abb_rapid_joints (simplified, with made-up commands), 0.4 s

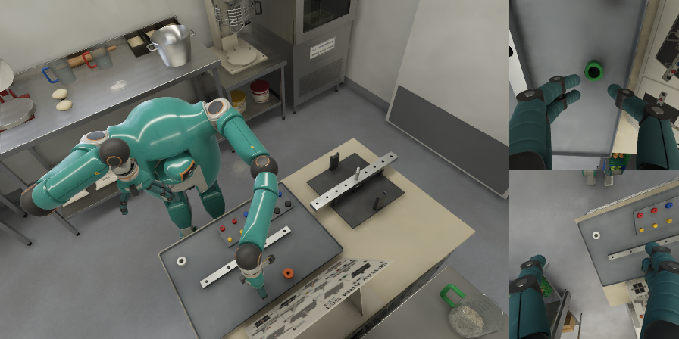R joints 111 48 -51 102 115 -114 -3, 366 -71 328, 0 0 -100, 0 100 0, 126, tips 0 -75 146, 12 74 147, -12 74 147. L joints 94 37 -76 51 -88 87 48, 617 171 57, -1 -1 -100, 96 27 -1, 35, tips 0 27 145, 12 -26 146, -12 -26 146. Torso joints 474. Base. Camera 999 162 1099, -64 11 -76, 29 95 -10
T_ROB_R: MoveAbsJ [111.3,47.9,-50.8,101.7,114.6,-113.6,-2.9], v10, fine, tool0;
T_ROB_R: g_MoveTo 126.1;
T_ROB_R: Set_thumb [0.0,-74.9,145.6];
T_ROB_R: Set_index [11.5,73.6,146.7];
T_ROB_R: Set_middle [-11.5,73.6,146.7];
T_ROB_L: MoveAbsJ [93.5,37.1,-75.6,50.6,-87.5,86.6,48.1], v10, fine, tool0;
T_ROB_L: g_MoveTo 35.3;
T_ROB_L: Set_thumb [0.0,26.7,145.4];
T_ROB_L: Set_index [11.5,-25.8,146.5];
T_ROB_L: Set_middle [-11.5,-25.7,146.4];
Set_torso [474.0];
Set_base [0.0,0.0,0.0];

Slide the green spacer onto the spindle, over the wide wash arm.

T_ROB_L: MoveAbsJ [91.3,38.9,-75.9,52.6,-88.0,84.9,47.9], v80, fine, tool0;
T_ROB_L: g_MoveTo 35.9;
T_ROB_L: Set_thumb [0.0,27.0,145.4];
T_ROB_L: Set_index [11.5,-26.2,146.6];
T_ROB_L: Set_middle [-11.5,-26.1,146.4];
